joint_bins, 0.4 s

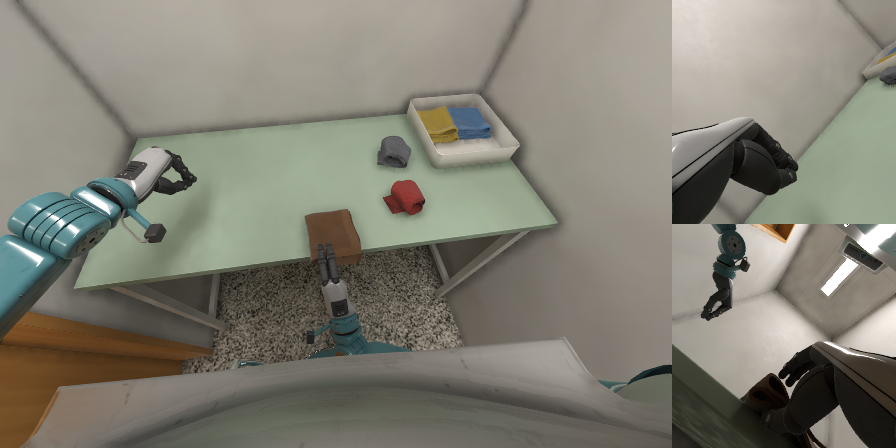R joints 9 6 -69 64 -130 -85 132, 372 1 830, 99 13 -6, 6 2 100, 48, tips 16 16 124, 21 80 126, 4 78 125. L joints 10 55 -13 127 21 -43 37, 513 275 968, 50 -12 -86, -83 20 -52, 0, tips 14 -39 123, 22 -48 125, 4 -49 125. Torso joints 309. Base. Head -5 58. Camera 136 -6 1350, 53 -5 -85, -9 -100 0

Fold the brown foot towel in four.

127 126 129 126 129 127 128 93 128 130 128 128 123 128 128 123 128 128 128 128 128 128 128 128 0 128 128 128 128 128 128 128 128 128 128 128 128 128 128 128
